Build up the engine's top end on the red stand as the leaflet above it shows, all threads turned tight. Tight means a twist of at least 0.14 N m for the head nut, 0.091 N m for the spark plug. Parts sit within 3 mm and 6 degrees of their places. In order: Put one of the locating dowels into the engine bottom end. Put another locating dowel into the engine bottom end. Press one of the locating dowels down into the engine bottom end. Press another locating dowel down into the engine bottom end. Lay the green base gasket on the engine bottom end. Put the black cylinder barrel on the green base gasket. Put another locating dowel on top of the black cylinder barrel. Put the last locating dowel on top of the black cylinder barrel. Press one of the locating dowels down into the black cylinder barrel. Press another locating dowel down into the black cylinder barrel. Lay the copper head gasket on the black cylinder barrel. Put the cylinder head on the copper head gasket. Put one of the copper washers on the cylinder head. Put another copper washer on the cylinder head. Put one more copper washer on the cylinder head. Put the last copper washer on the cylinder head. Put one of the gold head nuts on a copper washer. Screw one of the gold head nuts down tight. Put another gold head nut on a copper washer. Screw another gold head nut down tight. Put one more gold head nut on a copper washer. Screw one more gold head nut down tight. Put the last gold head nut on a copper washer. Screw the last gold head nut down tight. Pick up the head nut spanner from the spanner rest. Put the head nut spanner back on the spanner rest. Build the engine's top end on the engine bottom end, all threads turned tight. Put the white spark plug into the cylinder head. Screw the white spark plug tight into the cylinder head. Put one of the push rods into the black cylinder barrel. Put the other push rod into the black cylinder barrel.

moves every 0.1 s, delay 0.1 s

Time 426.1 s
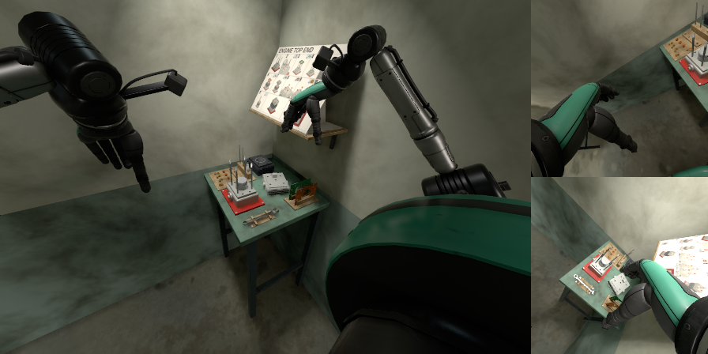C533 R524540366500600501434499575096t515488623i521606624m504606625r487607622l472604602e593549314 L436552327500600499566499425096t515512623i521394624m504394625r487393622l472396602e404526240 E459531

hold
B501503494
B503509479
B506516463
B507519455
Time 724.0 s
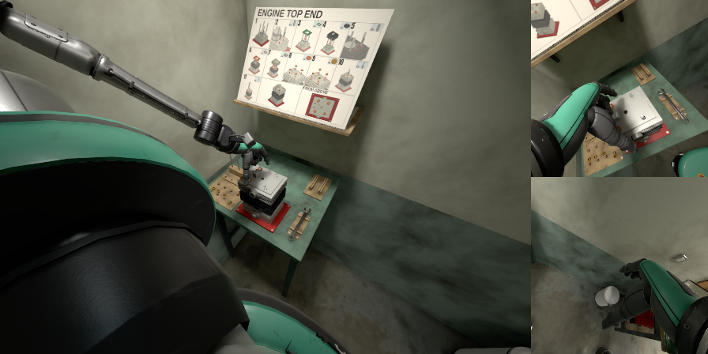C545 R644537223501600500568499573096t515488623i521606624m504606625r487607622l472604602e601550154 L492601355517598486444498417071t515512623i515395624m506457575r490459566l478461560e415496312 E543545

L494498508500493502500t500485501i500516501
L491498512501488503500t500490500i500512500
L489498513501485505500t500490500i500512500
L489498510500484505500t500488500i500512500
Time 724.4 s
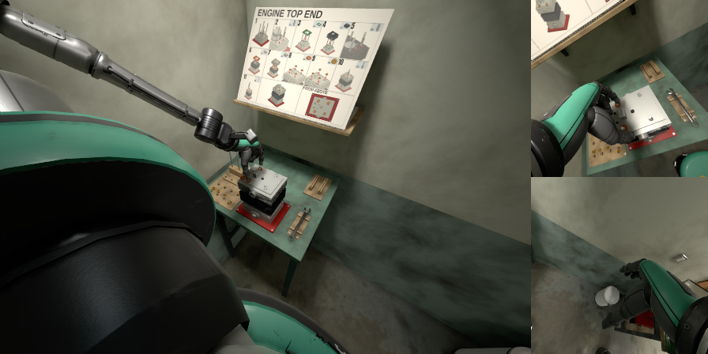C545 R644537223501600500568499573096t515488623i521606624m504606625r487607622l472604602e601550154 L489601359515598489454497411042t515493625i515416625m506457575r490459566l478461560e415496312 E543545

L490498507500484505500t500490500i500512500
L491498504501483505500t500491500i500512500
L492499502501483504500t500491500i500511500
L494500500501483504500t500490500i500506500
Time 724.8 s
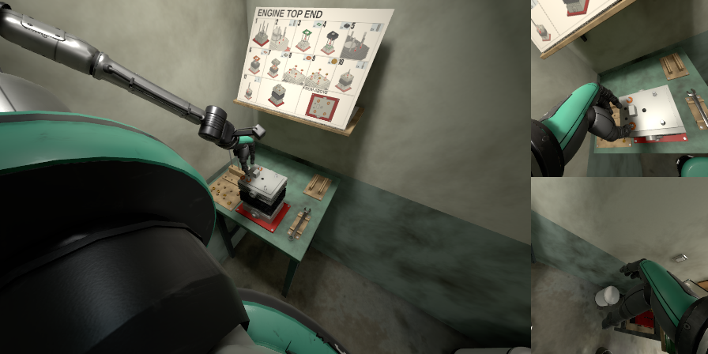C545 R644537223501600500568499573096t515488623i521606624m504606625r487607622l472604602e601550154 L484600361510599492477495403021t515480625i515431626m506457574r490459566l478461560e414497312 E543545

L495500500501483504500t500499499i500503499l501500500e502508508
L497501500502483504500t500495498i501508498m500500498r500500499l501499498e503510510
L498501500502482504500t500495500i500502500m501500500r500501500l501500500
L499502499502482504500t500497500i500501500m501500500
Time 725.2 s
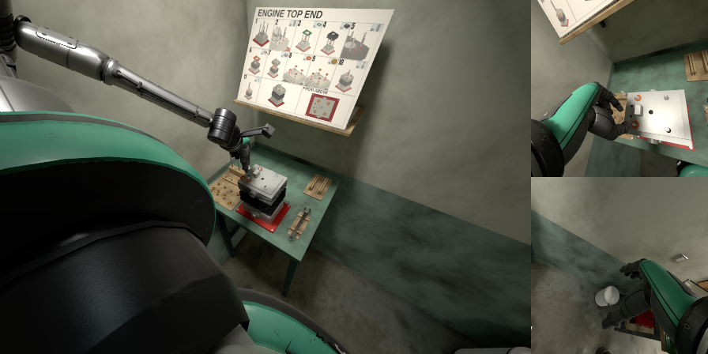C545 R644537223501600500568499573096t515488623i521606624m504606625r487607622l472604602e601550154 L482600362506600497501497400010t515473624i516439624m506457573r490459565l479461559e414500314 E543545

L498501498502482504500t500494499i500503499m500500498r500500497l500500498
L497501497502482504500t499501500i499498500m499500500r500500501l500500501
L495500496503482504500t500497500i500502500r500499500l500499500
L493499496503482504500t500496499i500504499m500500498r500499498l500499498
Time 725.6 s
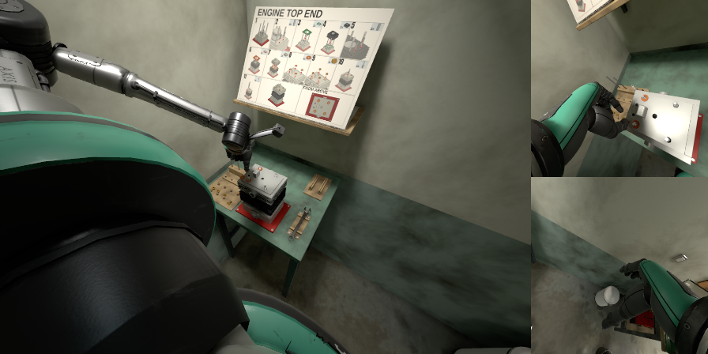C545 R644536223501600500568499573096t515488623i521606624m504606625r487607622l472604602e601550154 L481600361501600501527500404007t515470624i516439624m506457573r490460565l479461559e414509320 E543545

L492501495503483503500t500500501i500498501m500500501r500500501l500500501
L493505495503486503500i499496501l500501501e501523509
L495509496502491502500r500500502
L497511498t500501500
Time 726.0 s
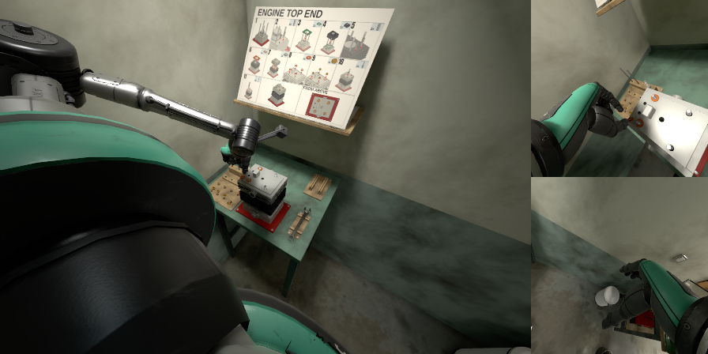C545 R644536223501600500568499573096t515488623i521606624m504606625r487607622l472604602e601550154 L478601359496600505547506412007t515469625i515438625m506457574r490460566l479461559e415518324 E543545

L499509500500499500500
hold
hold
hold
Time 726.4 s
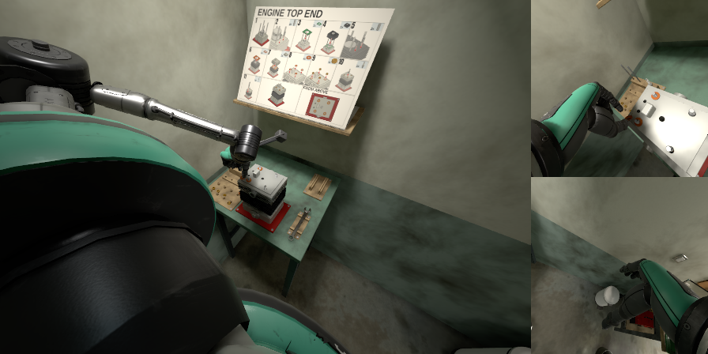C545 R644536223501600500568499573096t515488623i521606624m504606625r487607622l472604602e601550154 L478604359496600505549507413008t515470624i515437625m506457574r490460566l479461559e415523325 E543545

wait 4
L500501500
L500502500
L500505500
L500506500
L500508500e502507502
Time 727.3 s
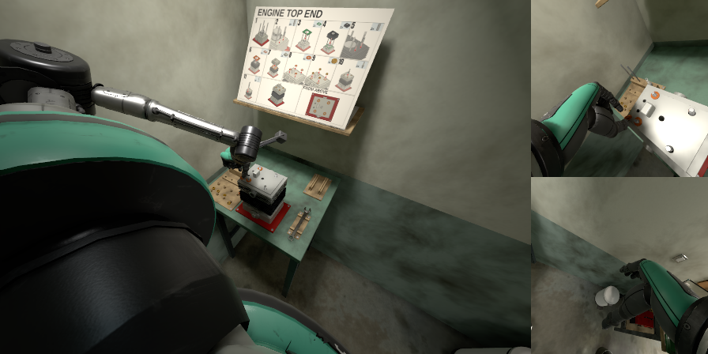C545 R644536223501600500568499573096t515488623i521606624m504606625r487607622l472604602e601550154 L478605359496600505549507413008t515470624i515437625m506457574r490460566l479461559e414524325 E543545

L500508500e504502503
L500508499500500501500e504498504
L500507500e505497504
L501505500e504499503
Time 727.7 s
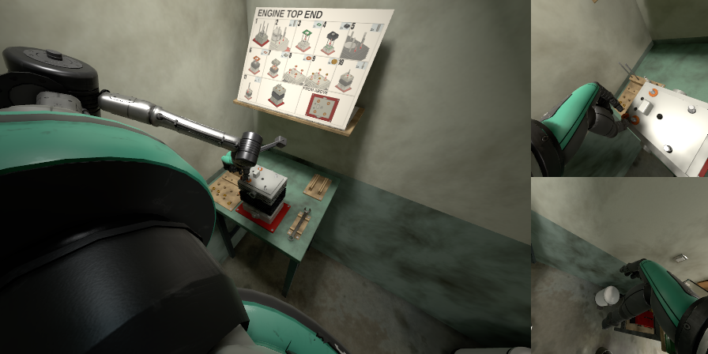C545 R644537223501600500568499573096t515488623i521606624m504606625r487607622l472604602e601550154 L478609359495600505549507413008t515470624i515437625m506457574r490460566l479461559e416526326 E543545

L501503500e503500502
Le501500501
hold
hold
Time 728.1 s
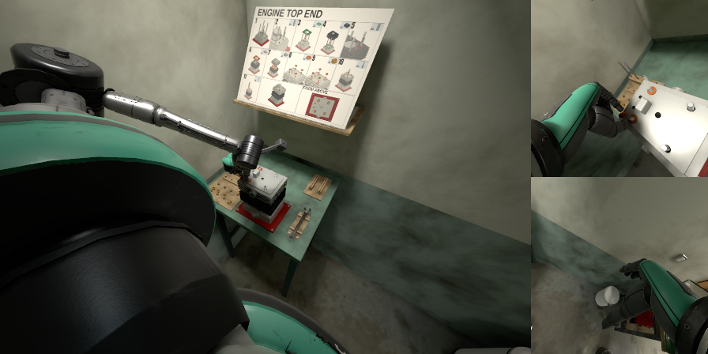C545 R644537223501600500568499573096t515488623i521606624m504606625r487607622l472604602e601550154 L478610359495600505549507413008t515470624i515437625m506457574r490460566l479461559e417526327 E543545

Lt500497500i500502500
Lt500494500i501505500
hold
Lt500495500i501505500
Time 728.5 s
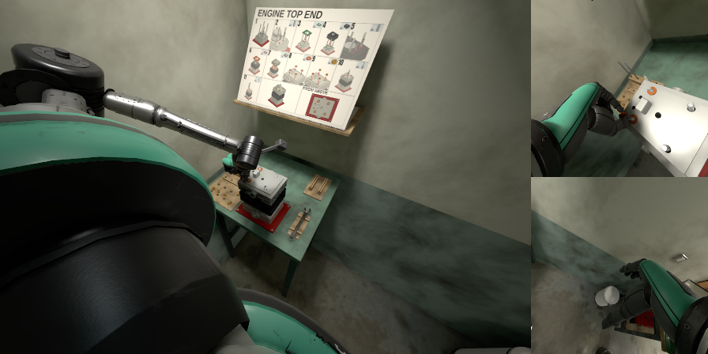C545 R644537223501600500568499573096t515488623i521606624m504606625r487607622l472604602e601550154 L478611359495600505549507413002t515466625i516440625m506457574r490460566l479461559e417526327 E543545

Lt500495500i500505500
Lt500495500i500505500
Lt500495500i500505500
Lt500497499i500503499
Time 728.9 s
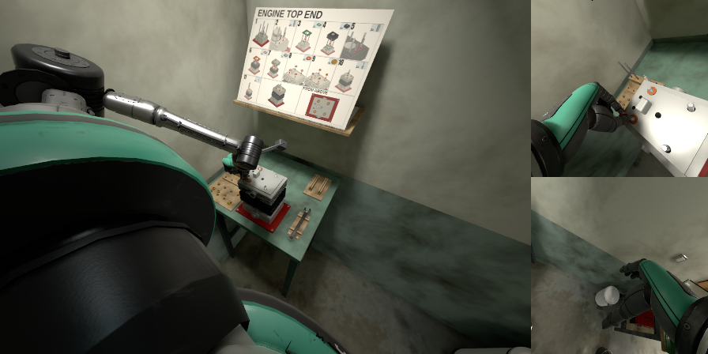C545 R644537223501600500568499573096t515488623i521606624m504606625r487607622l472604602e601550154 L478611359495600505549507413000t515460625i516446626m506457574r490460566l479461559e417526327 E543545

Lt500493497i501507497m500500498r500500498l500499498
Lt501493497i502508497m500500497r500500497l501500497
Lt501488497i501506498m500500497r500500497l501499497
L500499500t502489497m500500497r500500497l501499498
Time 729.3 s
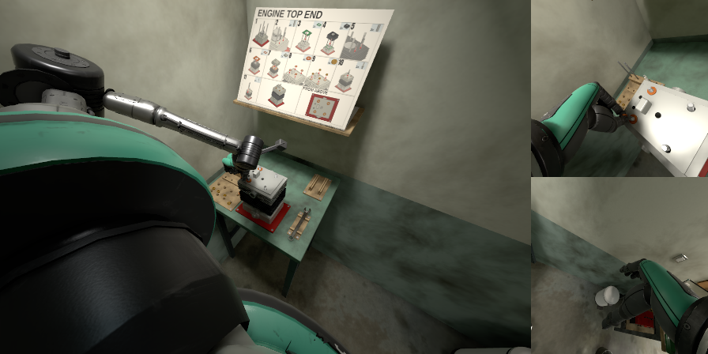C545 R644537223501600500568499573096t515488623i521606624m504606625r487607622l472604602e601550154 L478611359495600505549507413000t515461625i517450625m506457572r490460564l479461557e417526327 E543545

L500497500m500500497r500500497l500500498
L500495500m500500497r500500497l500500498
L500492500
L500490500t502489497m501500497r500499498l500499498e496496497
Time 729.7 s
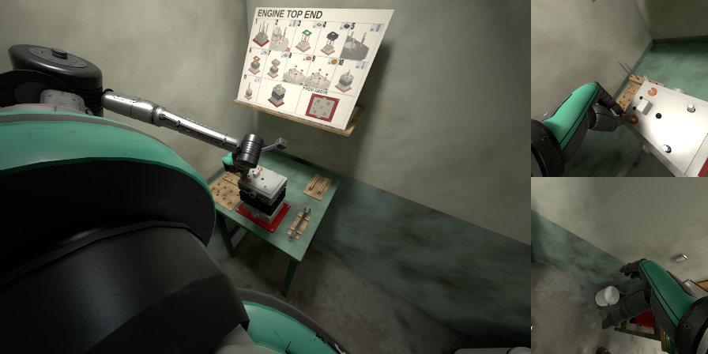C545 R644537223501600500568499573096t515488623i521606624m504606625r487607622l472604602e601550154 L478609359495600505549507413000t514461625i517450625m506457568r490460560l479460554e416526327 E543545

L499489500e498492497
L499490500
L500492500i501504499m500499498r499499498
hold
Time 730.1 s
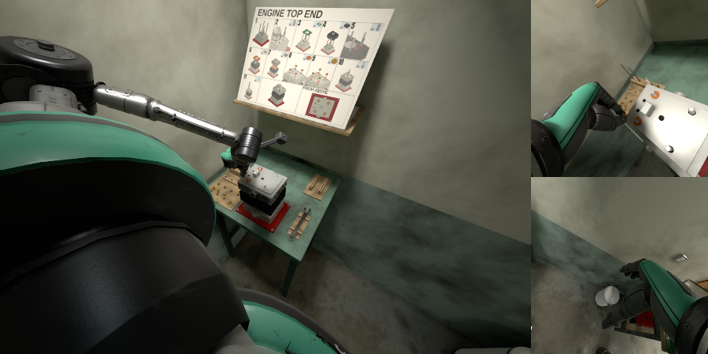C545 R644537223501600500568499573096t515488623i521606624m504606625r487607622l472604602e601550154 L478605359495600505549507413000t514461625i517450625m507457566r490459559l479459553e415523326 E543545

hold
hold
hold
hold
L506498499501499500500t503490497i500507498e504505504
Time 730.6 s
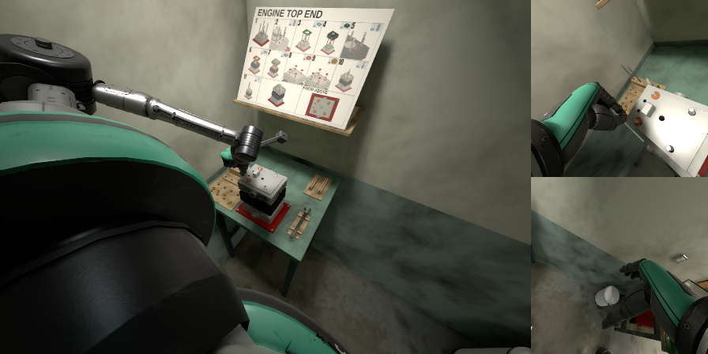C545 R644537223501600500568499573096t515488623i521606624m504606625r487607622l472604602e601550154 L478604359495600505549507413000t515459625i517448626m507456564r490458557l478459552e415523326 E543545

L511496498501496500500e511505509
L519496496500493500500
L527496496500492499500
L534499497500492499500
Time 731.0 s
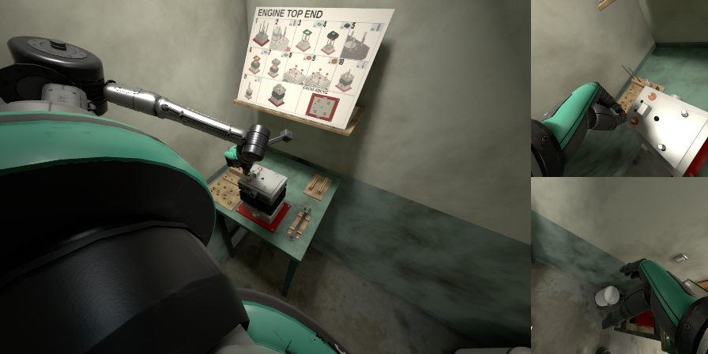C545 R644536223501600500568499573096t515488623i521606624m504606625r487607622l472604602e601550154 L482603358494600506553508416000t515459625i516448626m507456564r490458557l478459552e421521329 E543545

L535502498500491499500
L532505499500492500500
L527506500499493500500
L518508500499496499500
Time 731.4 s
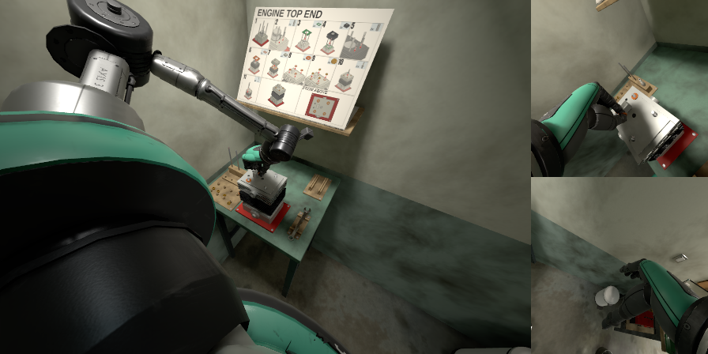C545 R644537223501600500568499573096t515488623i521606624m504606625r487607622l472604602e601550154 L495604357494600506563508423000t515459625i516448626m507456564r490458557l478459552e442513337 E543545

L508509500500498499500
L502509500
L500508500
L500506501
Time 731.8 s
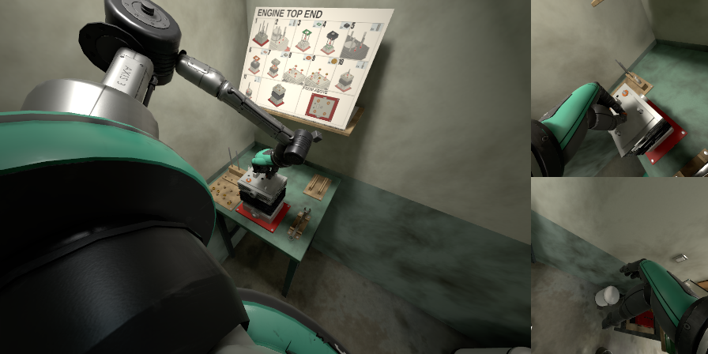C545 R644537223501600500568499573096t515488623i521606624m504606625r487607622l472604602e601550154 L500608357494600505566508425000t515459625i516448626m507456564r490458557l478459552e451513338 E543545

L499505501
L500503500
L500502500
hold
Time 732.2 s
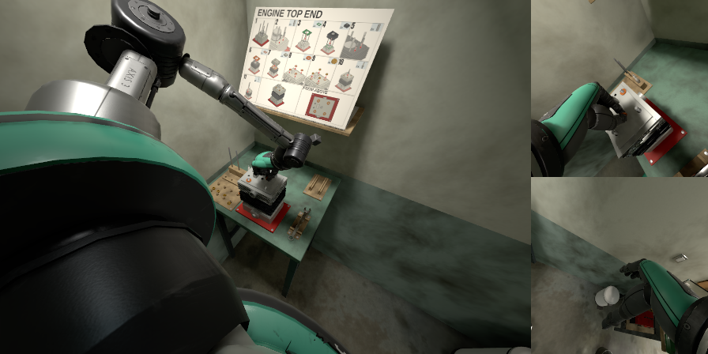C545 R644537223501600500568499573096t515488623i521606624m504606625r487607622l472604602e601550154 L500610357494600505566508425000t515459625i516448626m507456564r490458557l478459552e452514339 E543545

Lt502493498i501505498
Lt501498499i500502499
Lt500501500i500499500
Lt500501500i500499500
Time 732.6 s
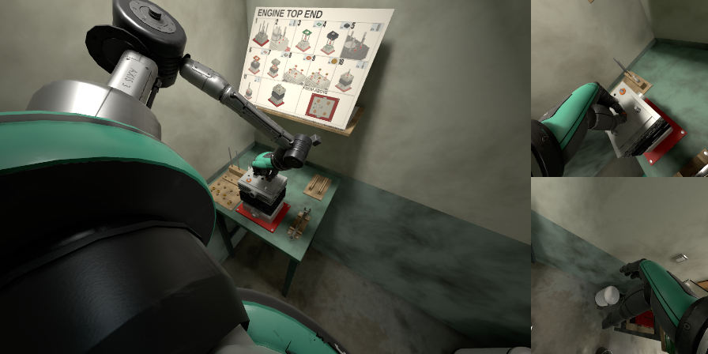C545 R644537223501600500568499573096t515488623i521606624m504606625r487607622l472604602e601550154 L500610357494600505566508425000t515459625i516447626m507456564r490458557l478459552e452514339 E543545

Lt500502500i500498500
Lt500502500i499498500
Lt500505500i499494500m500500502r500500501l500500501
Lt500508500i499492500r500500502l500501504
